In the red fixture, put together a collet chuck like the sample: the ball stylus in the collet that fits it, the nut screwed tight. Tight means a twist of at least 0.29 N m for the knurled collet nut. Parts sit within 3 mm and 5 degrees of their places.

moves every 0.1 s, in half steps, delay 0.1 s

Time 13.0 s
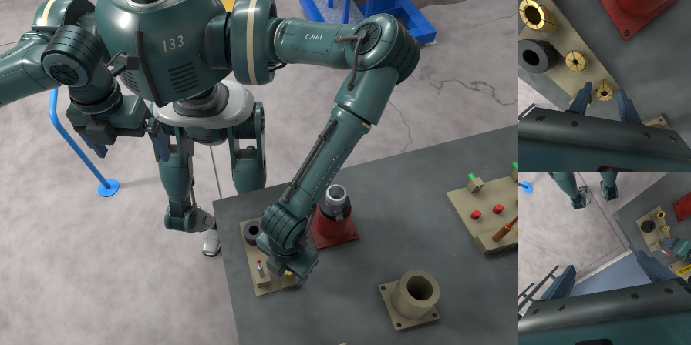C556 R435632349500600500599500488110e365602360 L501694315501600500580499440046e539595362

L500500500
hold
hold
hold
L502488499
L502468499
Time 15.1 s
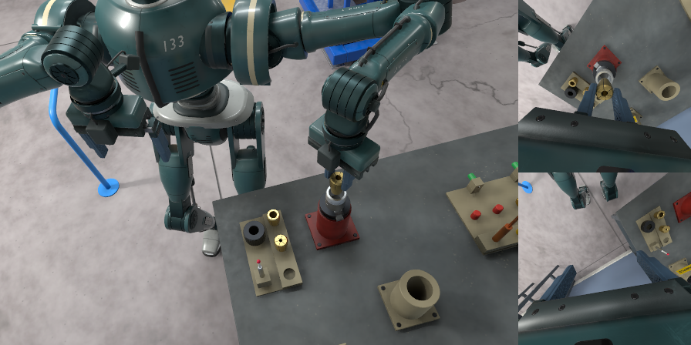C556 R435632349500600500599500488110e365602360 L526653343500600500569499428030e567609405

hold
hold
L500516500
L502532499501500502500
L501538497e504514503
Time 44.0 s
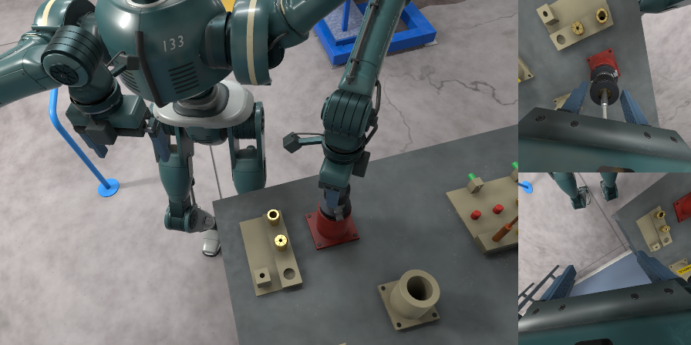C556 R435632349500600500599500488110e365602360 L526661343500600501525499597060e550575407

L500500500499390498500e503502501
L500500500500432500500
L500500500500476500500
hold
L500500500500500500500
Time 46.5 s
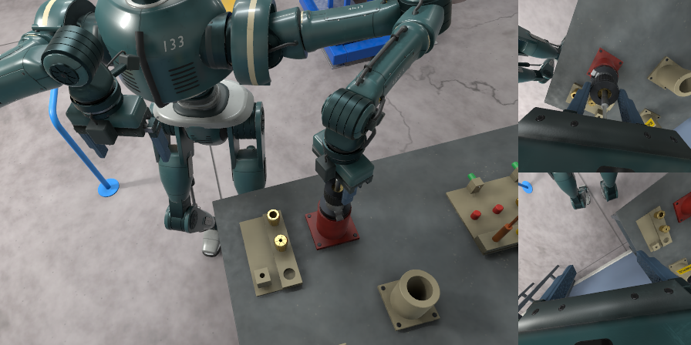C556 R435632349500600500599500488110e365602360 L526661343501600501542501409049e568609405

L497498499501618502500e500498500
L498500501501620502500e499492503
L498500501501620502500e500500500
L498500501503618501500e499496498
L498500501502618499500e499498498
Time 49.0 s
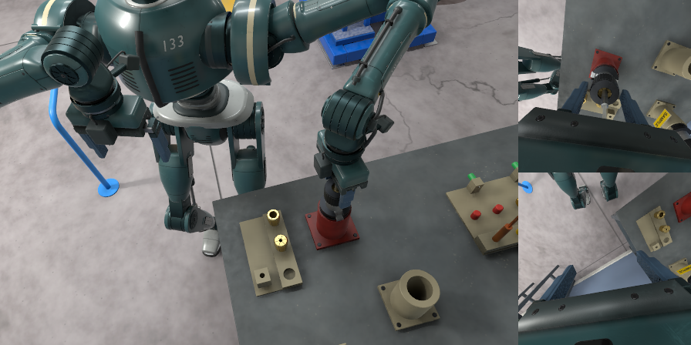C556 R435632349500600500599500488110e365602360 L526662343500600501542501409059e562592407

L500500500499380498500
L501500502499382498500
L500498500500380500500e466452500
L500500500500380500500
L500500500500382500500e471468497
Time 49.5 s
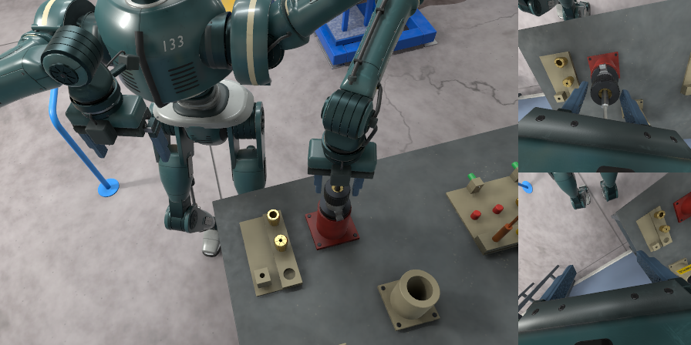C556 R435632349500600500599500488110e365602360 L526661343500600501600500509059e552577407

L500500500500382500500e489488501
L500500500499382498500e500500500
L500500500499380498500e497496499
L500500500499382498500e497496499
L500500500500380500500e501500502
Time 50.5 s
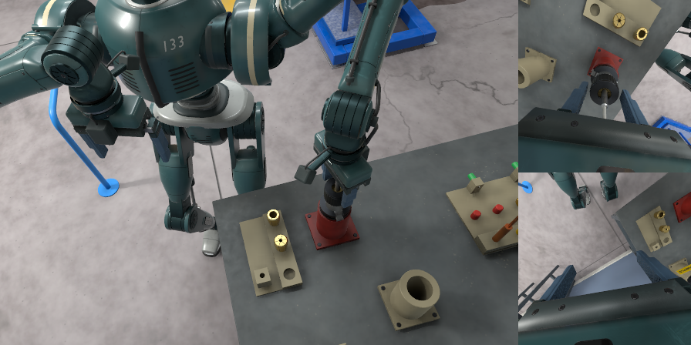C556 R435632349500600500599500488110e365602360 L526662343501600501453499588059e549574407

hold
hold
hold
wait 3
L500500500500508500486
L500500500500520500500
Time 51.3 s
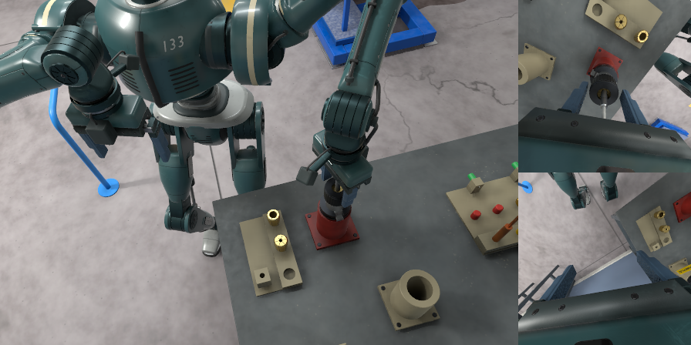C556 R435632349500600500599500488110e365602360 L526662343500600501452499588058e548574407

L500500500500546500500
L498502501501574502500
L498502501501598502500
L498502501501612502495e535544502
L500500500501618502500
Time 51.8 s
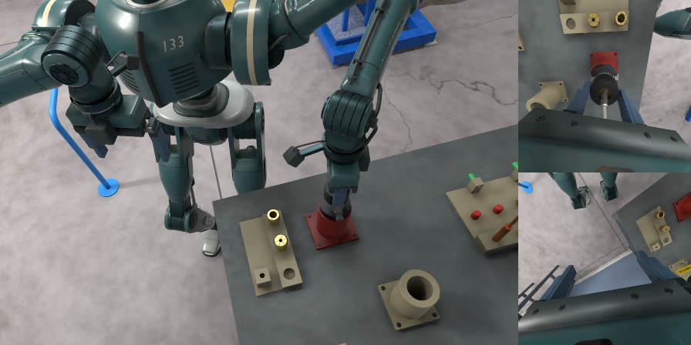C556 R435632349500600500599500488110e365602360 L526662343501600501513499599050e554581408

L500500500501620502500
L500500500501620502500
L499500498500618500500e521540496
L499500498500618500500
L499500498501620502500
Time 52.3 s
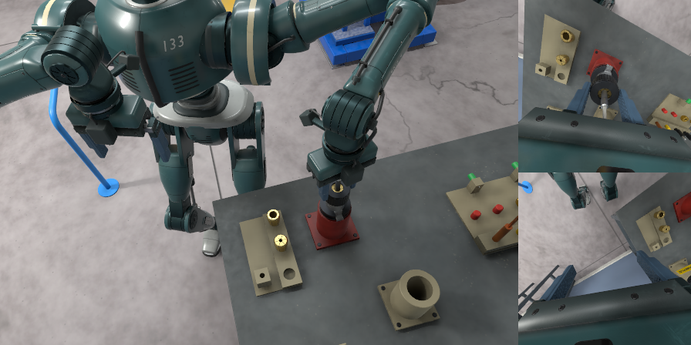C556 R435632349500600500599500488110e365602360 L526662343500600501595499531050e562593407

L499500498501618502500
L499500498499618503500
L499500498499620503500e512536496
L497500499501620502500
L497500499501620502500
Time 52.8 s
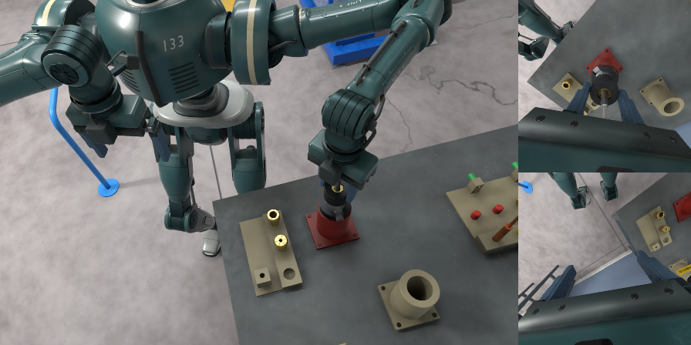C556 R435632349500600500599500488110e365602360 L526662343501600501570500428050e566604406

L497500499501620502500
L497500499501618502500
L497500499501618502500e504524495
L497500499501620502500e498494501
L497500499501620502500
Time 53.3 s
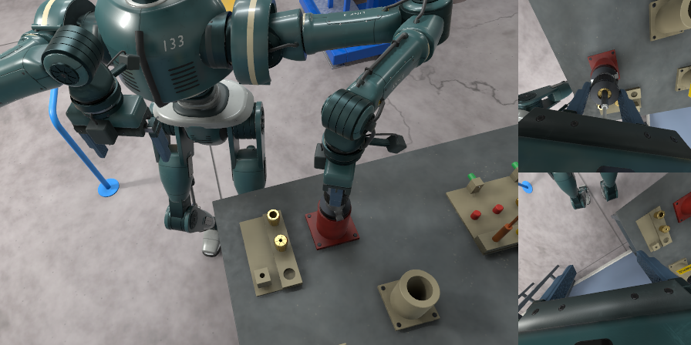C556 R435632349500600500599500488110e365602360 L526662343501600501466501406050e568613404

L497500499501618502500e500500500
L498500501501618502500e498492501
L498500501500620500500
L497500499500610500500
L497500499501570502500e500510496
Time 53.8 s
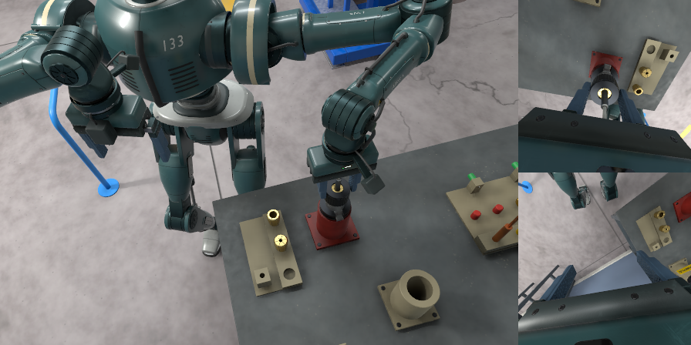C556 R435632349500600500599500488110e364602360 L526662343500600501400501497050e569615404

L498500501501526502500
L498500501500504500500
hold
hold
L500500500500492500510
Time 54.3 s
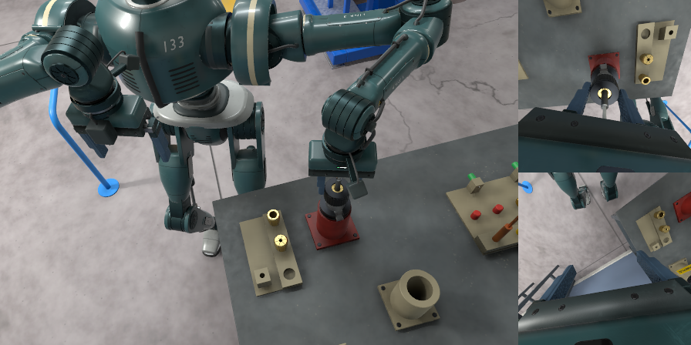C556 R435632349500600500599500488110e365602360 L526662343500600501400500509050e568614404

L500500500500482500500
L500500500500454500500
L500500500500424500500
L500500500500402500500
L500500500500388500500
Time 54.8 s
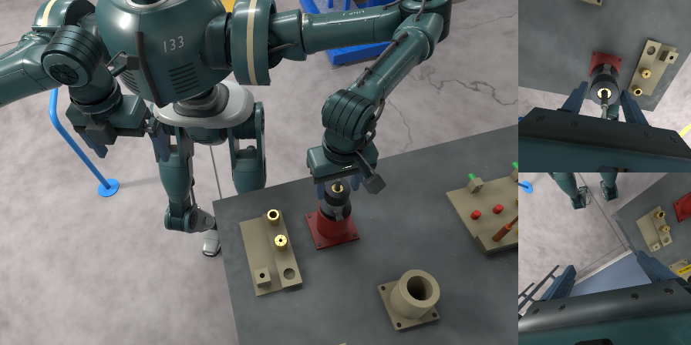C556 R435632349500600500599500488110e365602360 L526662343500600501410500457060e568611405

L500500500500382500500
L500500500499382498500e491462505
L498500501499382498500
L498500501500380500500
L500500500500382500500e487460505
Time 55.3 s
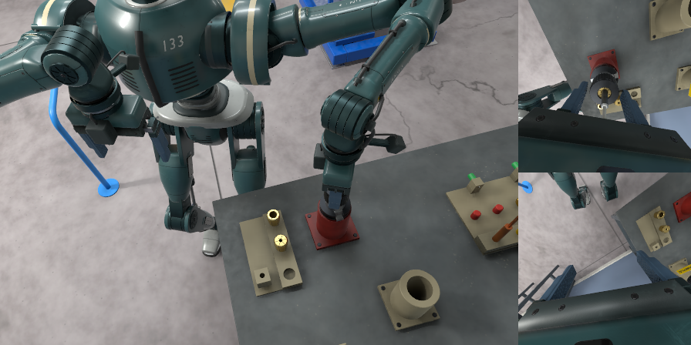C556 R435632349500600500599500488110e365602360 L526662343501600501488501401060e566603406

L502500499500382500500
L500500500500382500500
L500500500500382500500e479456504
L500500500500382500500
L500500500499382498500
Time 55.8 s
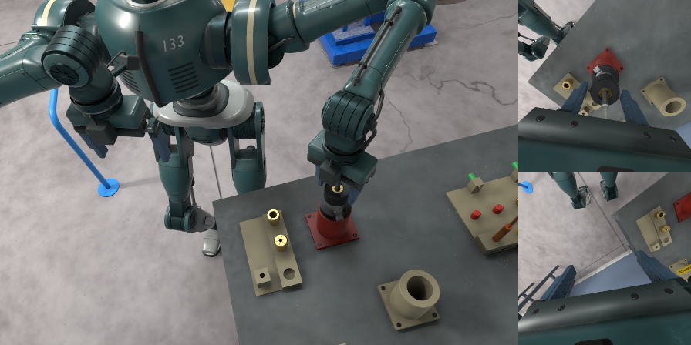C556 R435632349500600500599500488110e365602360 L526662343500600501584500445060e562593407

L500500500499382498500e471454501
L499500503500380500500
L498500501500380500500e466452500
L500500500500380500500
L502500499500380500500e474466498
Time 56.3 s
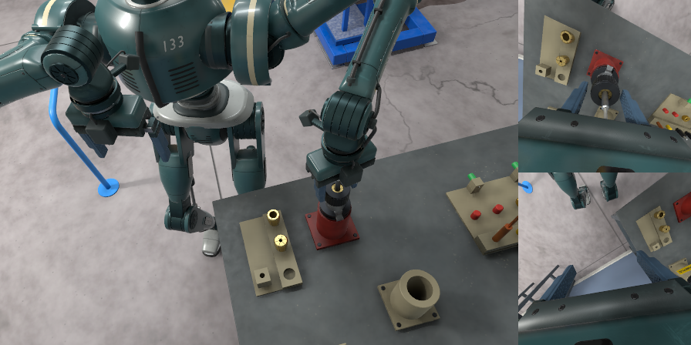C556 R435632349500600500599500488110e365602360 L526662343500600501579499561060e552577407

L500500500499382498500e484482499
L500500500499382498500e493492499
L500498500499382498500e498498501
L500498500500382500500e503502501
L500500500500390500500
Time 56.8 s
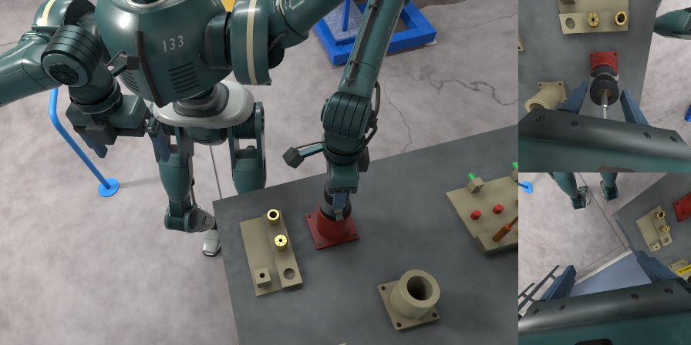C556 R435632349500600500599500488110e365602360 L526662343500600501480499598060e550575407

L500502500499432498500
L500500500499474498500
hold
L500500500
L500500500500502500477
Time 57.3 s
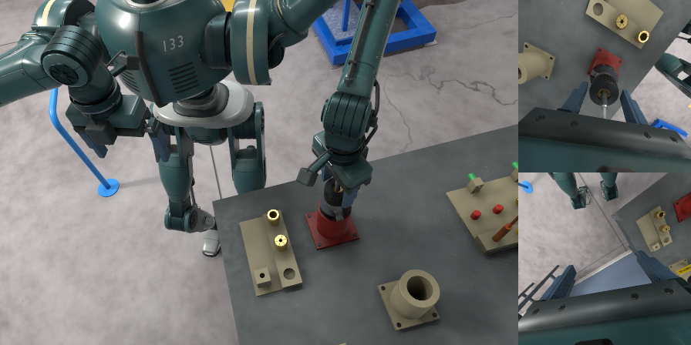C556 R435632349500600500599500488110e365602360 L526662343501600501451499587060e547572406

L500500500500508500500e515514503
L500500500500518500500e528528506
L498500501501546502500
L498500501501576502500
L498500501501598502500
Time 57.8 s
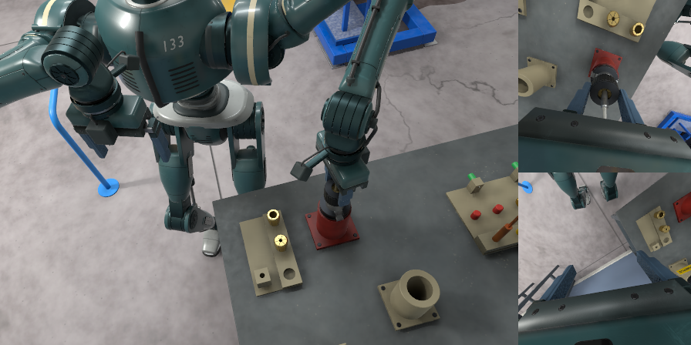C556 R435632349500600500599500488110e365602360 L526662343501600501474499597049e551577407

L498500501501608502500
L500500500501612502500
L500500500501614502500
L499500498501614502500
L499500498501612502500
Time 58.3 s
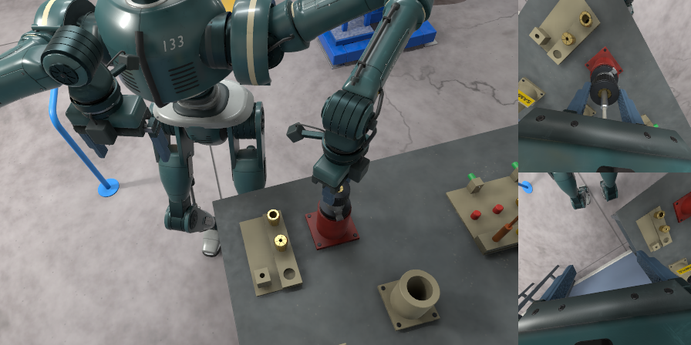C556 R435632349500600500599500488110e365602360 L526662343500600501569499572049e561590408

L499500498500614500500e516536496
L499500498500612500500
L499500498501612502500
L499500498501614502500
L499500498499614503500
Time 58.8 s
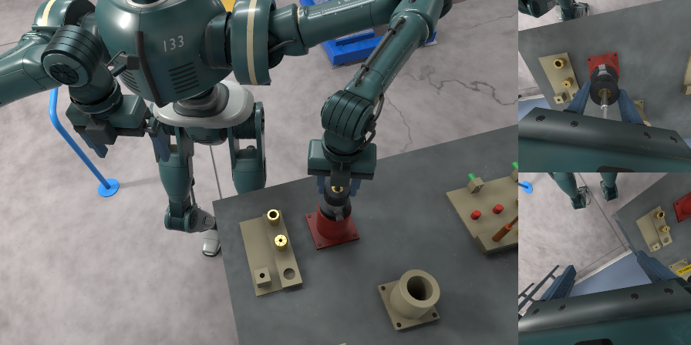C556 R435632349500600500599500488110e365602360 L526662344501600501597499475049e565601406

L499500498499614503500e510534497
L497500499501614502500e504518495
L497500499501612502500e503514496
L497500499503614501500
L497500499503614501500
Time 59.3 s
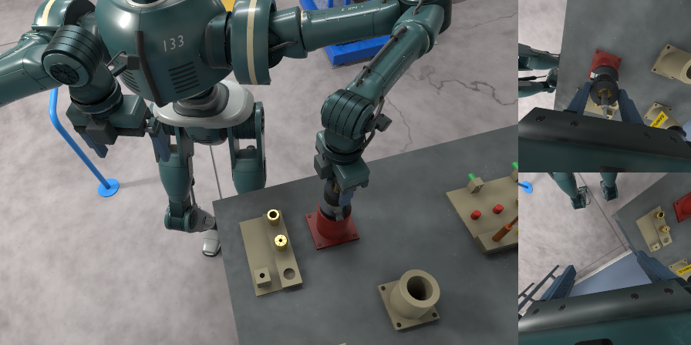C556 R435632349500600500599500488110e365602360 L526662343501600500525500403049e567608406

L497500499503614501500
L498500501501614502500e502512499
L498500501501614502500e498498501
L498500501503610501500e498488501
L498500501503600501500e497490499
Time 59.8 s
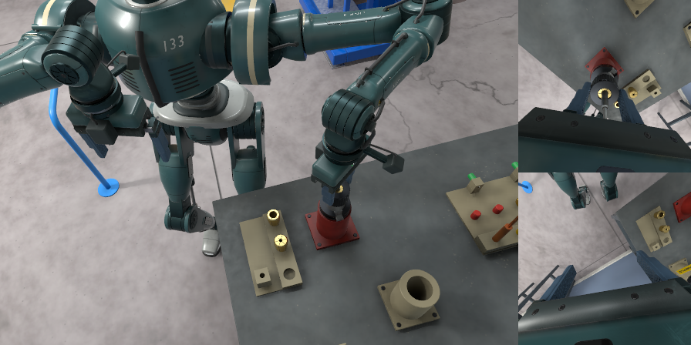C556 R435632349500600500599500488110e365602360 L526662343500600500427500431049e568613405

L498500501502586499500
L498500501500570500500
L500500500500552500500e500500500
L499500498500530500500
hold
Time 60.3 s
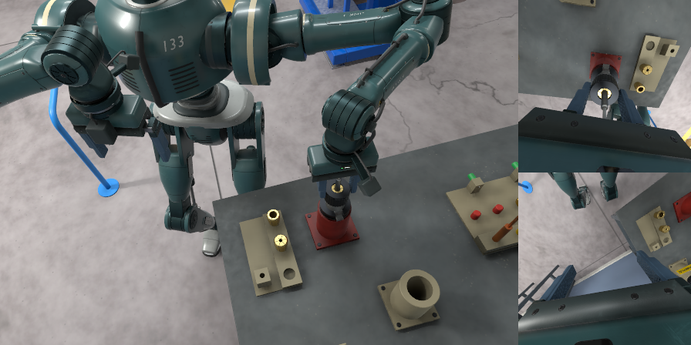C556 R435632349500600500599500488110e365602360 L526662343500600501401500488050e568613405

hold
L498498501500504500517
hold
L498496501
L500494500
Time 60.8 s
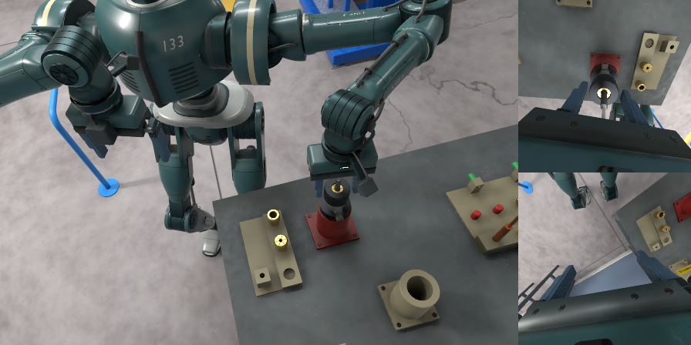C556 R435632349500600500599500488110e365602360 L526662343500600501400500490065e568613404

L500480500
L500462504
L492440520
L484424538500498500500e492458524
L474426559e488442542
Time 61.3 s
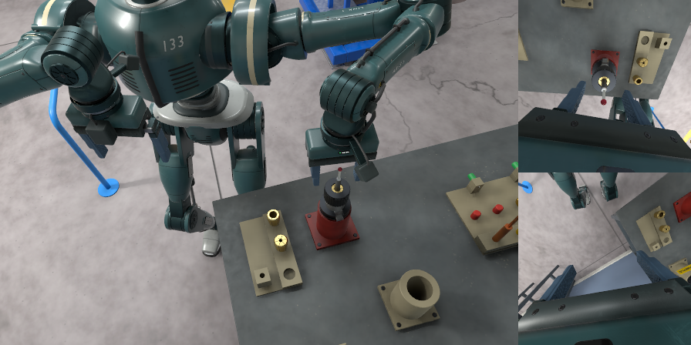C556 R435632348500600500599500488110e365602360 L524649347500600501400500490067e567607407

L467436576e488452551
L465448584e487460558
L465458581503498501500e485460562
L471472567e487472549
L477484548
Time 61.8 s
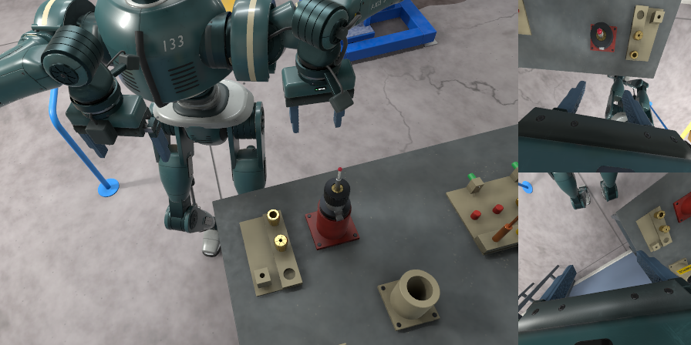C556 R435632349500600500599500488110e365602360 L515636367501600500401501489067e564596422

L489494526
hold
hold
hold
hold
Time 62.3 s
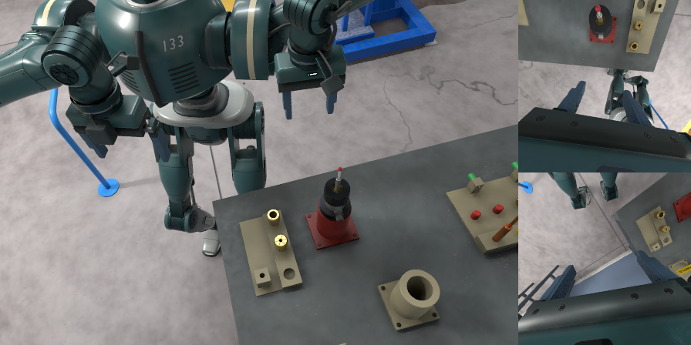C556 R435632349500600500599500488110e365602360 L513635371500600501401500489067e564596424

hold
hold
hold
hold
hold
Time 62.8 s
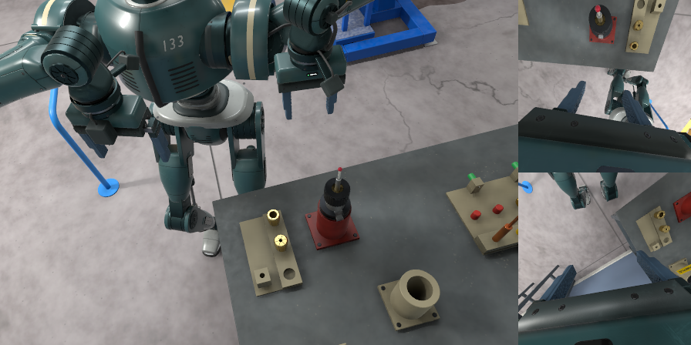C556 R435632349500600500599500488110e365602360 L513635371500600501401500489067e564596424

hold
hold
hold
hold
hold
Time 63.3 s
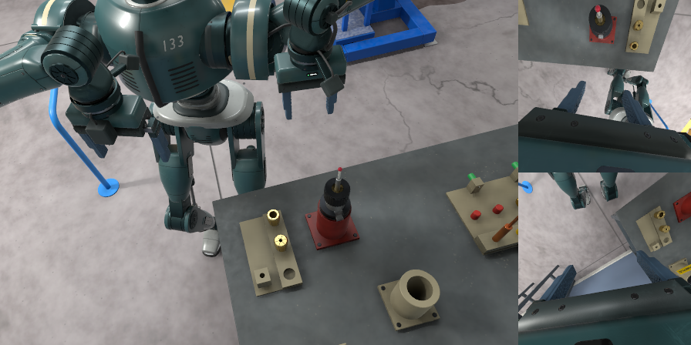C556 R435632349500600500599500488110e365602360 L513635371500600501401500489067e564596424

done
